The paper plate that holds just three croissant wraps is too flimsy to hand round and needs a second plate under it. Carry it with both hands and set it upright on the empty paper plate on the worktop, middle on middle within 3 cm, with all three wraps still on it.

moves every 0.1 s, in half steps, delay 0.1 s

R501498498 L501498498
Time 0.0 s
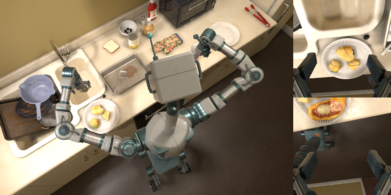C567 R576773433500600500590500544096e636741385 L386797392501600499590500543096e386758314

B499503501
B496510502
B492520504
B488530506
R486488485 B484540508
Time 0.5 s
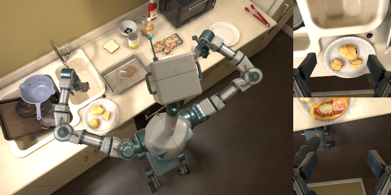C567 R571774429499600499589501545096e630740381 L381797386500600499590501544096e381758305

B480548509
B478553511
L495498492 B476557512
B475560513
B474561513
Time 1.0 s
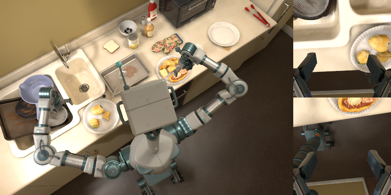C567 R546773408500600500587500549096e611739365 L358797358501600499588500548096e365758282

B474560513
B475559512
B477555511
B480550511
B482543510
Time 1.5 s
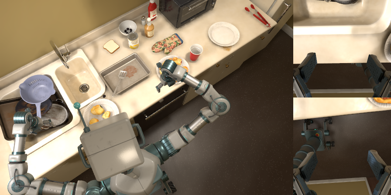C567 R517772380500600500585500553096e582741340 L332797321501600499585499552096e341758243

B485535507
B489526505
B494517504
hold
hold
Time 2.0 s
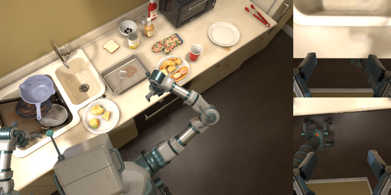C567 R506772370500600500584500555096e574742331 L322797307501600500584499553096e333757231

hold
hold
hold
hold
hold
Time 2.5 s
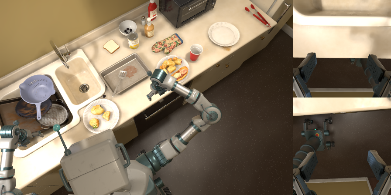C567 R508773371500600500584500554096e573741331 L324797309501600499584500554096e333758230

hold
hold
hold
R480508495499504506460 L517500510503500495460
R456518492496508514460 L537506525507502488460
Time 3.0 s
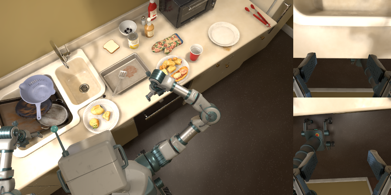C567 R506773371499600500584501554096e573741331 L323797309501600499584499554096e333758230

R429532490492514521460 L555514540511504481460
R410544487490518529460 L568520550516504474500
R403554486490520532463 L575524555517504473500
R405558487490520532500 L576524556518504471500e499520525
R410562487489520533500 L576526553518504471460
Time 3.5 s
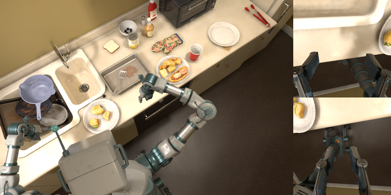C567 R482786368475597494589525539030e568741337 L342803323524596512583473549073e333762236

R412566487489520533500 L576530553518506471460
R418572488491520534500 L574534552518506474474
R425576489491520534500 L569536551518504474500
R432582489489520533500 L568542550518504471500e500542528
R439586489490520532500 L565548547518504471500
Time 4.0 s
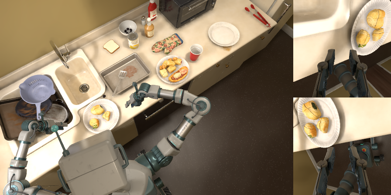C567 R462805366450586492584551521030e565745343 L360812335546586522576449541030e332770242

R450584491491520530500 L555552540516504474500
R462576493492516528500 L544548531513504478500
R475558494494512522500 L531536521513502482500
R487536494496508514500 L519526511509500489500
R494514494
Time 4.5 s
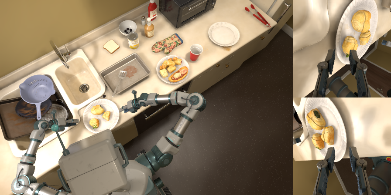C567 R451825366431572494572569506030e561753350 L372825345563572530565431531030e333782247

R498502496501502503500 L504500498501500498500
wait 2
L499498497
hold
R500496496 L499498495
R501494494 L499496495
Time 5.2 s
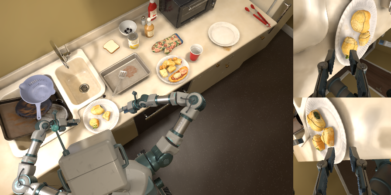C567 R451826365429571495570571505030e560754351 L373826345564571530564429531030e333783248

hold
R500496496
L499496497
hold
R499502495500500500490 L501502494500500500490
R494514487 L505516489
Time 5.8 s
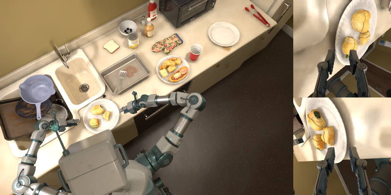C567 R451826365429571495570571505030e560753351 L372826344564571530564429531030e333783247

R489526484 L507530488
R486536489 L510538495e501514505
R484536495 L514536504e504510509
R480526498 L518526509
R477514495 L523516509
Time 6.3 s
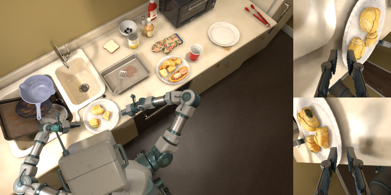C567 R446835363429571495570571505020e550751356 L376835344564571530564429531020e333786248

R475506494 L525508508
R478500494 L522500506
R483496494 L516496505
R489496495 L511496505
R492498498 L508496502
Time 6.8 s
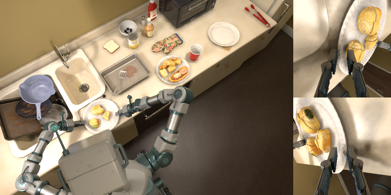C567 R441836362429571495570571505020e541747358 L381837346564571530564430531020e334787251

L505498499
hold
hold
R500496496500500500480 L501496498501500498480
hold
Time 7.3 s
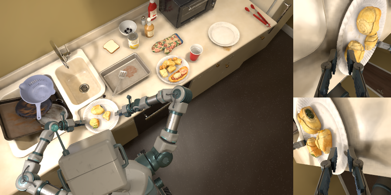C567 R440836362429571495571571505016e540747358 L381837347564571530564429531019e334787251

hold
hold
hold
L504496498502502501500
hold
hold
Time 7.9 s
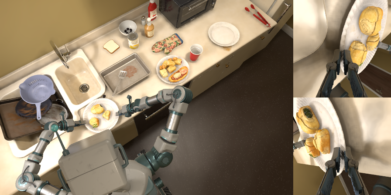C567 R441836363429570496570571504007e541747358 L381837347564570531563429531005e334788251

R498486496 L504484498
R498470496 L504468498
R499446497 L505444499
R499426497 L505424499
R501412498 L507410500e503458511
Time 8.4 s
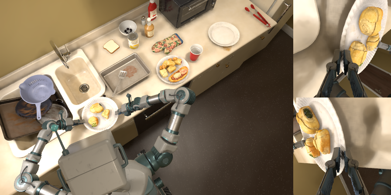C567 R440828363429570496570571505007e545746356 L381829347564570531563429531005e334785250

R502404504e534492479 L509402505e506454513
R506402513e530492481 L512400512e510456522
R510404522e527500486 L517402522
R518418539e526514492 L525416541
R528434559e518518497 L532430559
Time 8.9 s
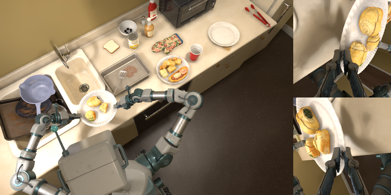C567 R443804367429570495570571505007e556745350 L383804351564570531563429531005e335773253

R534456575e512522503 L539452575502502501500
R536474583501502498500e505522508 L544470583
R536486580 L542482581
R533494569 L537488569
R522496548 L528494550
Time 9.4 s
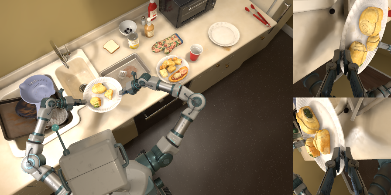C567 R453795389429570494570572505007e561753350 L394796373564571531563429531005e350768277

R513498529 L517496529
R503496511 L508494510
L503494499
hold
R498498496
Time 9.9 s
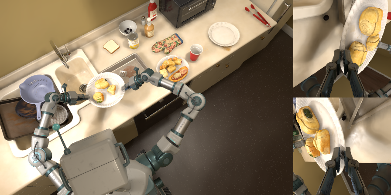C567 R455795393428570495570572505007e561754351 L395796378564570531563429531005e354768281

L505496496
B500498500
B501494499
B502488498
B504483498
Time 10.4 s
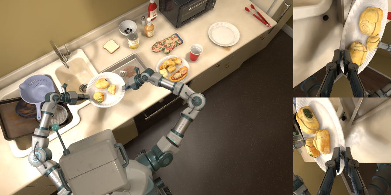C567 R456795394429570496570571505007e563754352 L397796379564570531563429530005e356768283

B504478497
B505473496
B506468495
B507464494
B507461494
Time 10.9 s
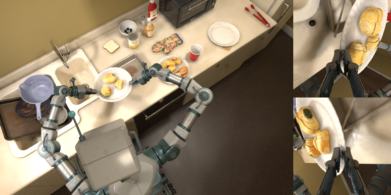C567 R469795404429570497570571504007e573754359 L409796389565570530564429530005e365768292

B508457494
B509453493
B509449492
B510445491
B510441491
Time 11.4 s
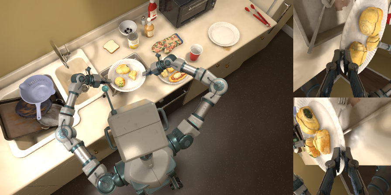C567 R495795423429570499570571502007e599754376 L434796411565570528564429528005e389768316

B511439491
B511436490
B512434490
B512432490
B513430489
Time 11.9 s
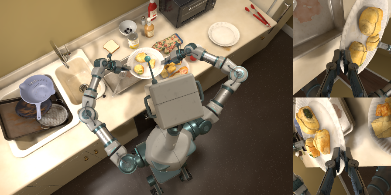C567 R528795446428570501570572499007e630754395 L467796436566570526565429525005e418768343

B513429489
B513427489
B513426489
B513426489
B513427488
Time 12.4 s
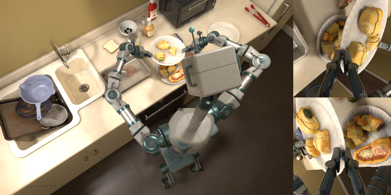C567 R567795471429570504570572496007e666754415 L506796463567570523567429523005e452768372

B513427488
B513427489
B513428490
B513429489
B513430489
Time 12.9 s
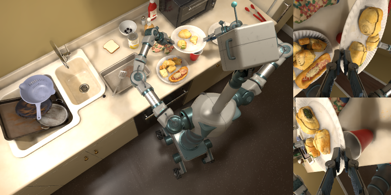C567 R602795491429570507569572493007e696754430 L541796486568570520567429520005e480768394

B512432490
B512435490
B511437490
B511440490
B510443491
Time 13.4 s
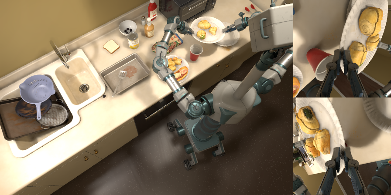C567 R639795511429570510569572491007e730754446 L577796507569570518568429518005e513768419

B510446492
B509449493
B508454493
B508458493
B507462494
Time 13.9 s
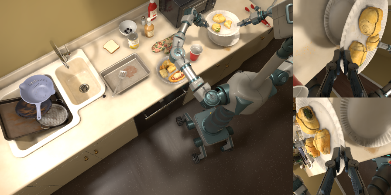C567 R667795525429570512569572489007e757753458 L606796523569571516569429516005e540768437

B506466495
B505470495
B505475496
B504480497
B503485498
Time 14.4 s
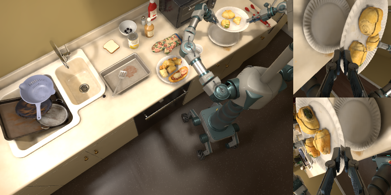C567 R684795532430570513569572487007e775753464 L623796532569571514569429514005e556768447

B502489498
hold
hold
hold
hold
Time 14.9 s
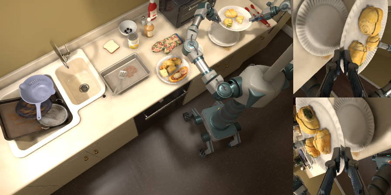C567 R688795534430570513569572487007e779753466 L626796534570570514569429514005e561768450

hold
hold
hold
R497512498 L500508496
R489528495 L494526494
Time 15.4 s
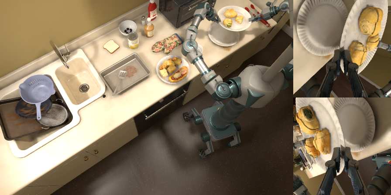C567 R688796534430570513569572487007e779754466 L626797534570570514569429514005e561768450

R484554495 L488552493
R481574496 L485572493
R483586494 L487584494
R487586494 L491584495
R493578496 L497578493
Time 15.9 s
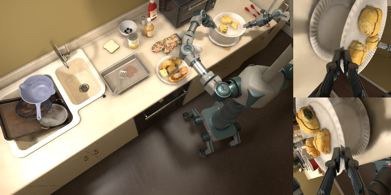C567 R684816533429570514568572487007e778759470 L623816533570570514569429514005e557779449

R496570495 L499570495
R496556495 L500558496e509526505
R498544496 L502546497
R498528496 L502530497
R498518496 L503518495
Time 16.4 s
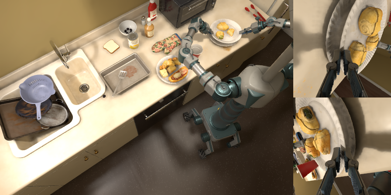C567 R684831533430570514568572487007e776763474 L622831533570570514569429514005e557786449

R498506496 L502506497
hold
L502496497
hold
R497496498499500497512 L502496497502500501513
hold
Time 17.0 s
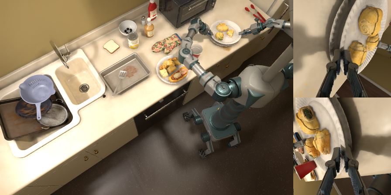C567 R684832533430570514568572487007e776764474 L622832533570570514569429514005e557787449

hold
hold
R502494497 L498494496
R506494494 L493492496
R510492495 L487492494
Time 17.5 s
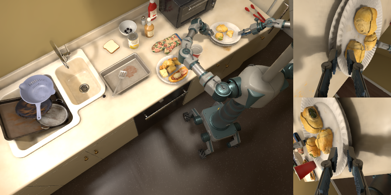C567 R684832533430571514569571487019e776763474 L622832533569571514569429513019e557787449

R515488495 L484490492
R518486494 L479488492
R521488492 L477488491
R521486492 L477486491
R520474494 L479476492
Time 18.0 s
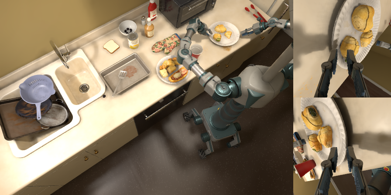C567 R688830532430571514569571487019e779764471 L618830532569570514569429513019e555786447

R518462494500500500511 L481464493500500500511
R512446496 L485446493
R508434495501500498540 L490432494500500500538
R505426496500500500532 L491426495
R502428497498500499540 L496430495500500500540
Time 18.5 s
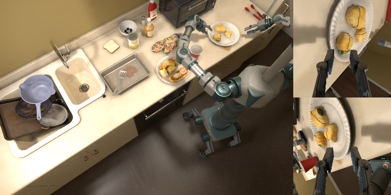C567 R692819532431571514569571487044e783763466 L614819531569570514569429513038e553781446

R499440497498500499536 L498442496500500500540e511468509
R498456496 L499458497500502500522
R498476496 L499476497
R499490497
hold
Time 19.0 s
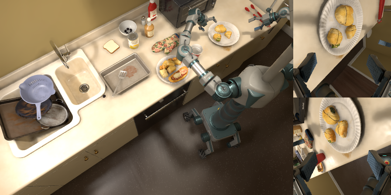C567 R693806531431571514570570486096e783759464 L613806531569571514569429513096e553774446

hold
hold
hold
hold
hold
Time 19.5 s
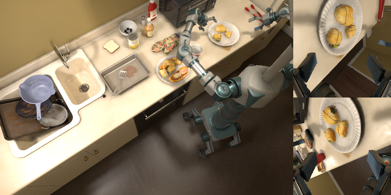C567 R693806531431571514570571486096e783759464 L613806531569571514569429513096e553774446

hold
hold
hold
hold
hold
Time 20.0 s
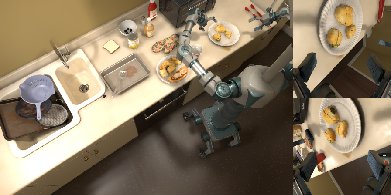C567 R693806531431571514570571486096e783759464 L613807531569571514569429513096e553774446

done
